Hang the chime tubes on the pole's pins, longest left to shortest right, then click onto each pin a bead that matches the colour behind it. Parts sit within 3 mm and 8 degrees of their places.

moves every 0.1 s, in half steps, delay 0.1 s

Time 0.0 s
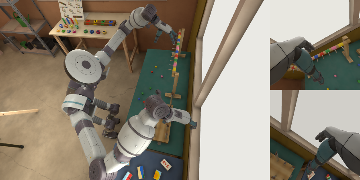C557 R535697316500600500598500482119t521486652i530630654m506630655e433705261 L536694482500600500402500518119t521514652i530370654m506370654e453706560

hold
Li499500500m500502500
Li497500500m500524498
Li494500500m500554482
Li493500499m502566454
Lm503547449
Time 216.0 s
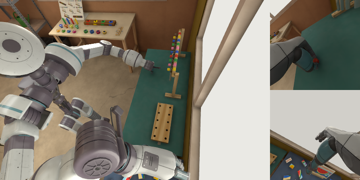C557 R502627259500600500596500474119t521486652i530630654m506630655e393633214 L509808503500600500492500400007t522462653i524423655m509446592e402720513

L500482500501500498500t501492497i501508497m500500496e501484510
L503464504499500493500t501490497i501510497
L514438517497502480500m500500496
L524426531493504467500t501490498m500500496
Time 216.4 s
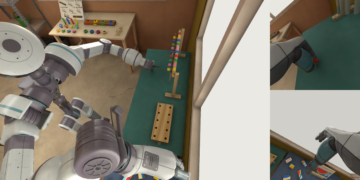C557 R502627259500600500596500474119t521486652i530630654m506630655e393632214 L510804504504600500492500400006t521461653i524424655m509446589e402717515

L537414550493504455500m500500496
L545412559489504449500m500500496e456416556
L551412564488506446500
L556412565489506444500i502510497m500500496
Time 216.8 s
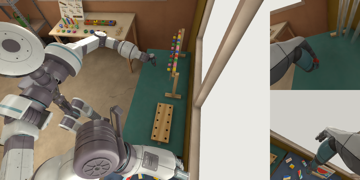C557 R502627259500600500596500474119t521486652i530630654m506630655e393633214 L518787513534594494488498401006t522461653i524424655m509446584e394704525

L557414567490506442500
L558412570490504442500
L557414574490504442500m500499498e445534497
L556414576490504442500e451558485
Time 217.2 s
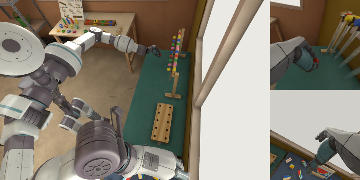C557 R502627258500600500596500474119t521486652i530630654m506630655e393633214 L531768526566574486483496401006t522461653i524424655m509446580e384696530

L557416574489504441500e463580471
L559416571489504441500e478598456
L562418566489504441500e501614439
L563422559490504442500e524624422
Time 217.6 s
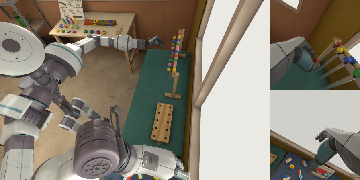C557 R502627259500600500596500474119t521486652i530630654m506630655e393633214 L544749540588543479478496403006t522461653i524424655m509445579e378708526

L563432548491502445500e551626407
L562446536493502451500
L554462522493500462500
L543480512494500474500
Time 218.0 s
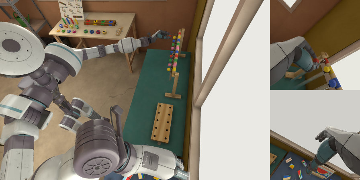C557 R502627259500600500596500474119t521486652i530630654m506630655e393632214 L557734549596509474474499403006t522461653i524424655m509445579e386728512

L525490504497498485500
hold
hold
hold
